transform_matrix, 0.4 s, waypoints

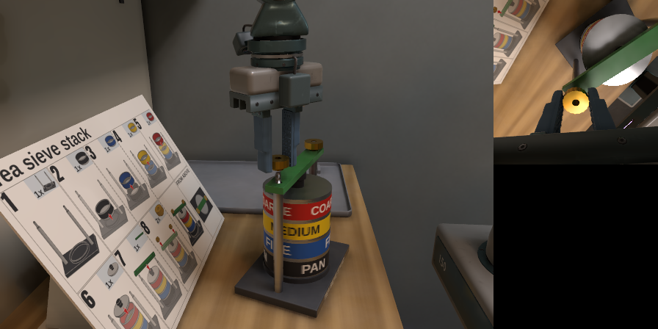R 441 52 222, 0 0 -100, -76 -65 0, 29. Base. Camera 406 553 397, 14 -93 -34, -99 -14 -3
matrix: 0.654 -0.757 0.001 0.441 -0.757 -0.654 0.001 0.052 0.000 -0.002 -1.000 0.222; gripper: 0.029
base: 0.000 0.000 0.000

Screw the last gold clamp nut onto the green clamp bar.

matrix: 0.654 -0.757 0.001 0.441 -0.757 -0.654 0.002 0.052 -0.001 -0.002 -1.000 0.214; gripper: 0.019
